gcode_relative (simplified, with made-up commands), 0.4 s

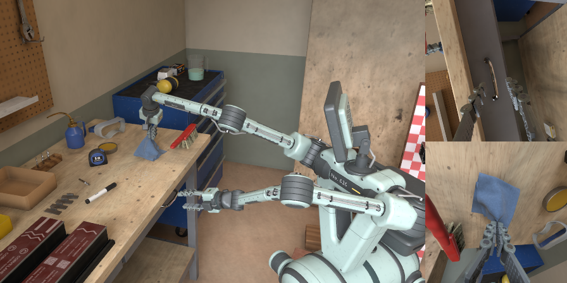R 552 -694 236, -11 -43 -89, 69 -68 25, 2. L 523 -411 64, 50 -80 -33, -24 24 -94, 45. Camera 979 731 926, -40 -80 -44, -89 45 0

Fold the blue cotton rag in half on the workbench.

T1 G91 G1 X42.2 Y33.6 Z24.6 A-5.3 B-3.6 C1.1 S1.1
